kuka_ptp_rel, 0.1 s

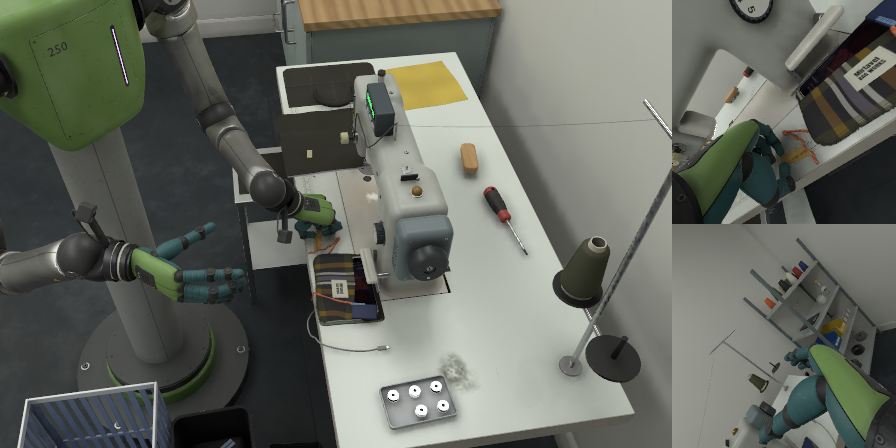R joints 8 17 -6 121 43 -39 70, 558 -114 342, 39 92 -4, 92 -39 3, 96, tips 15 -12 123, 21 106 124, 4 106 125, -13 107 122, -28 104 102. L joints 7 10 -24 100 -28 -100 64, 455 235 -3, -15 13 -98, -64 -77 0, 3, tips 18 -36 105, 18 -63 107, 6 -43 74, -10 -40 66, -21 -39 60. Camera 1101 -517 1127, -42 53 -74, 78 63 1

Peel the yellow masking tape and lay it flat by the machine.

L: PTP_REL {A1 0.31, A2 -0.54, A3 0.24, A4 -0.54, A5 -0.62, A6 -0.95, A7 0.81}
L: GRIP(1.9)
L: SET_thumb({thumb_x -0.3, thumb_y 1.6, thumb_z -0.2})
